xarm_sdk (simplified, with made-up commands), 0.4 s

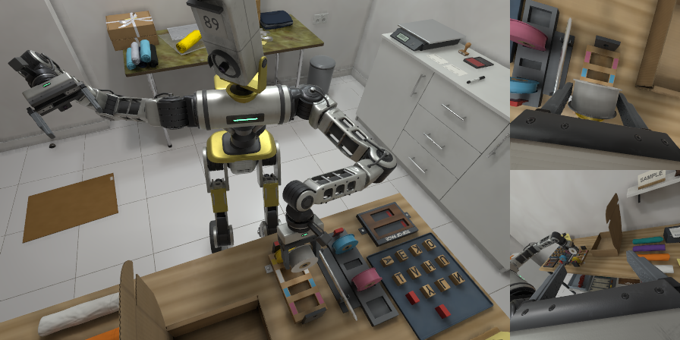R 200 -430 428, 77 56 -29, 55 -82 -13, 110. L 498 106 132, 35 8 -93, 21 -98 0, 79. Base. Camera 787 -74 854, -65 10 -75, 14 99 1
right.set_servo_cartesian([199.9, -429.9, 427.6, -156.6, -71.5, 11.6])
right.set_gripper_position(850)
left.set_servo_cartesian([498.3, 105.9, 132.0, -180.0, -21.1, 12.0])
left.set_gripper_position(612)
base.move(0.0, 0.0, 0.0)

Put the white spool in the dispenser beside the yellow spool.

right.set_servo_cartesian([199.9, -429.7, 427.7, -156.6, -71.5, 11.6])
left.set_servo_cartesian([491.8, 93.8, 76.1, -180.1, -21.0, 11.9])
left.set_gripper_position(580)
base.move(-0.2, 0.0, 0.0)
